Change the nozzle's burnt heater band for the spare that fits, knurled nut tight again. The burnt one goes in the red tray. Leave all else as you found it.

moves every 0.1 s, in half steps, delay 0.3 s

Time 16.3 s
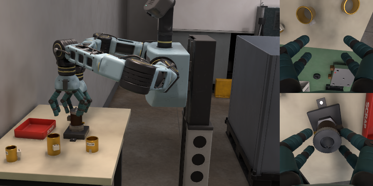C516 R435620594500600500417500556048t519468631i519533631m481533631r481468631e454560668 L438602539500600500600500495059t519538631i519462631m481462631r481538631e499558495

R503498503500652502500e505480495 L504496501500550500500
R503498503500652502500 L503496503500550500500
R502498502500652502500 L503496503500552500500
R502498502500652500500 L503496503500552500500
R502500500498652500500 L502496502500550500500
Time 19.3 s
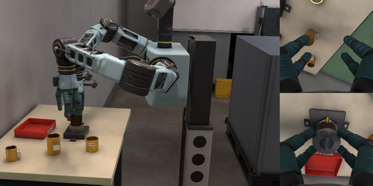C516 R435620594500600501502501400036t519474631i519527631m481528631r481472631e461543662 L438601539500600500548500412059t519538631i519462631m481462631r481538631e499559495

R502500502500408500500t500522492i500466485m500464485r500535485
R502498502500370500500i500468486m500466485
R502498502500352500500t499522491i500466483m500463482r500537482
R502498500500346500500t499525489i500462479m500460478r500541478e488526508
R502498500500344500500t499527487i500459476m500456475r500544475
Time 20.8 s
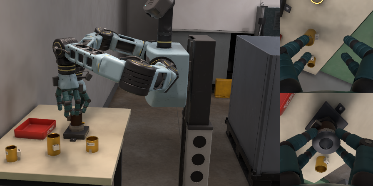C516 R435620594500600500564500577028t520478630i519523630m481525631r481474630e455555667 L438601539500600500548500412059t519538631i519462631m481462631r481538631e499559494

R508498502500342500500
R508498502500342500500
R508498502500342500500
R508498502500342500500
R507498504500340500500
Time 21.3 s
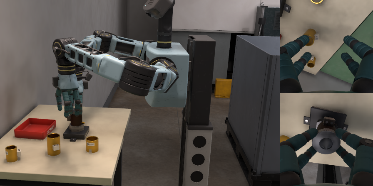C516 R434620593500600501465500594028t520478629i519523630m481525631r481475630e454558667 L438601538501600500548500413059t519538631i519462631m481462631r481538631e499559494

R507498504500340500500
R507498504500340500500
R507498504500342500500
R505498505500342500500
R505498505500342498500
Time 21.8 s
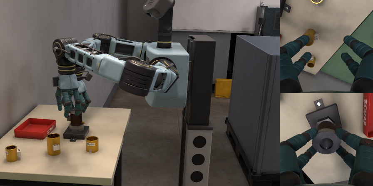C516 R435620593500600500401499517028t520478629i519523630m481525631r481475630e454561668 L438601538500600500548500412059t519538631i519462631m481462631r481538631e499559494

R505498505500342498500
R505498505500350498500
R503498505500388500500
R503498505500434500500
Rt498525489i501459476m501457475r501544475
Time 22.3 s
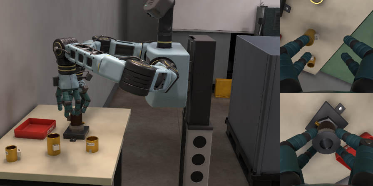C516 R435620593500600500435500424028t520478629i519523630m481525631r481475630e453564668 L438601538500600500548500412059t519538631i519462631m481462631r481538631e499559495

hold
hold
hold
Rt499520492i501467484m501465483r501535483 L502498502498506502500
R503498503500504500500t500507498i500488496m500487496r500513496 L502498502498514502500
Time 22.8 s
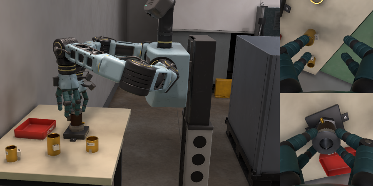C516 R435620593500600500460500408028t519478629i519523630m481525631r481475630e453565668 L438601539500600500548500412059t519538631i519462631m481462631r481538631e499559495

R503498503500518500500t500499500i500501500m500501500r500499500 L502498502500524500500
R503498503500538500500t500497500i500503500m500503500r500497500e501490494 L502498502500532500500
R502498502500574500500t500495500i500504500m500504500r500495500 L502498502500538500500
R502498502500610500500t499493501i500507500m500505500r500493500 L503498503500544500500
R502498502500634500500t499493501i500507500m500505500 L503498503500546500500
R502498502500648500500t499496501m500502500r500498500 L502498502500546500500
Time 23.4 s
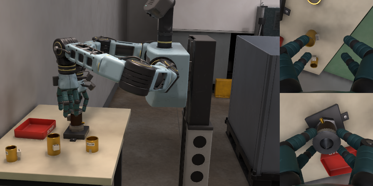C516 R435620593500600500451500413035t520475630i519526631m481529631r481472630e453564668 L438601539500600500537500407059t519538631i519462631m481462631r481538631e499559495

R502500502498652500500i500502500 L502498502500544500500
R503500503498654500500 L502498502500540502500
R503500503500654502500 L502498502500534502500
R503498503500654502500 L502500502500526500500
R502498502500654500500e503484495 L503500503498518500500
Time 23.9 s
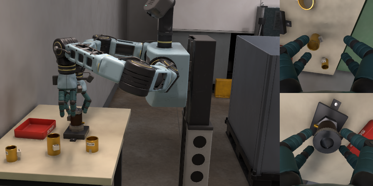C516 R435620594500600500400500493048t519468631i519533631m481533631r481467630e454562668 L438601539500600500506500400059t519538631i519462631m481462631r481538631e499559495

R502498502500654500500
R502498502500654500500
R502498500500654502500t500499500 L502498502
R502498502500654502500
R503500503500654502500
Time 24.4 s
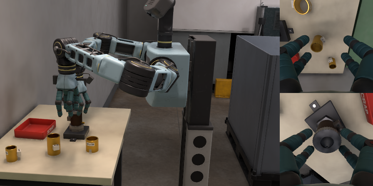C516 R435620594500600500442500581048t518468631i519533631m481533631r481467630e454559668 L438601539500600499493499400059t519538631i519462631m481462631r481538631e499559495

R502498502498654500500
R502498502500654500500e508476494
R502498502500654500500
R502498500500654500500
R503498503500654500500
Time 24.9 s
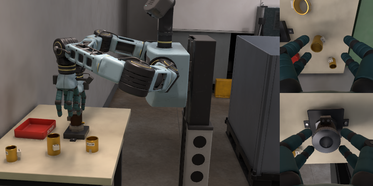C516 R435620594500600500539500592049t518467631i519533631m481533631r481467630e455556667 L438601539500600499493499400059t519538631i519462631m481462631r481538631e499559495

R502498502500654500500
R503500503500654500500
R502500502500654500500
R502500500500654500500
R502498502500654500500
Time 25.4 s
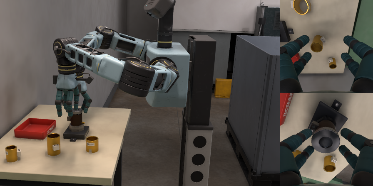C516 R435620594500600500597500525049t518467631i519533631m481533631r481467630e457551666 L438601539500600499493499400059t519538631i519462631m481462631r481538631e499559495

R502498502500654502500
R502498502500654500500
R503498503500654500500
R502498502500646500500
R502498502500608500500
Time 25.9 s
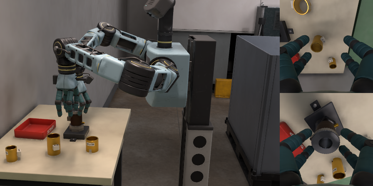C516 R435620594500600500572500431049t518467631i519533631m481533631r481467630e459547664 L438601539500600499493499400059t519538631i519462631m481462631r481538631e499559495

R502498502500564502500
hold
hold
hold
hold
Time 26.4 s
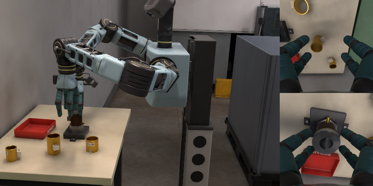C516 R435620594500600501505501400049t518467631i519533631m481533631r481467630e460543663 L438601539500600499493499400059t519538631i519462631m481462631r481538631e499559495

R502498500498500500500t500505500i500495500m500495500r500504500
hold
Rt500505500m500495500r500505500
R502500502500500500500t500505500i500496500m500495500r500504500
Rt500505500i500496500m500495500r500504500
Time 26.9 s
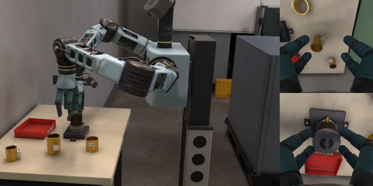C516 R435620593500600500502500400043t518471631i519530631m481530631r481470631e460543663 L438601539500600499493499400059t519538631i519462631m481462631r481538631e499559495

Rt500499500i500496500m500500501r500499500
R503498503500492500500t500501500i500501500m500499500r500500501
R503500503500454500500t500512497i500483496m500481495r500518496
R503498503500410500500t500525491i500467486m500464485r500535486
R502498502500372500500t500531485i500456475m500455473r500545474
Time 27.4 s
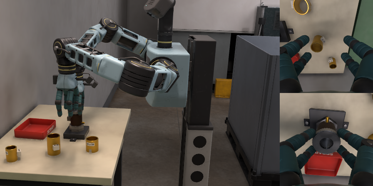C516 R435620594500600500504500400037t519474631i519527631m481528631r481472631e460543663 L438601539500600499493499400059t519538631i519462631m481462631r481538631e499559495

R502498502500352500500i500458476r500544475
R502498500500346500500t499528487m500456474
R504498501500344500500
R504498501500342500500
R504498501500342500500e491522502
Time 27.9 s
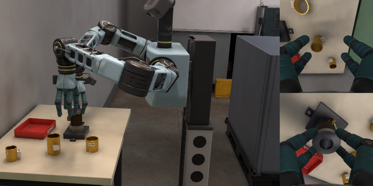C516 R435620594500600500570500429029t520478630i519523630m481525631r481475631e458548665 L438601539500600499493499400059t519538631i519462631m481462631r481538631e499559495

R504498501502342500500
R504498501502342500500
R504498501500342502500
R504498501500342500500
R506498501500342500500
